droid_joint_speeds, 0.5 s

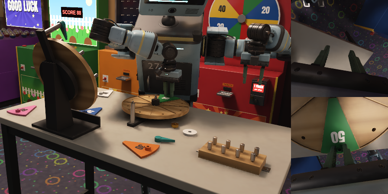R joints 134 6 -102 118 -76 70 122, 303 39 904, -11 4 -99, -27 -96 0, 19. L joints 112 84 -63 126 102 -107 31, 362 399 1005, 0 0 -100, 22 97 0, 52. Torso joints 381. Base. Camera 1702 178 1304, -94 -17 -29, -19 98 3

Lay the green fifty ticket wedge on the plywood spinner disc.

[0.00, -0.01, 0.00, -0.01, 0.00, 0.01, 0.00, 0.69, 0.00, 0.00, 0.00, 0.00, 0.00, 0.00, 0.00, 0.53, 0.000, 0.000, 0.000, 0.000]
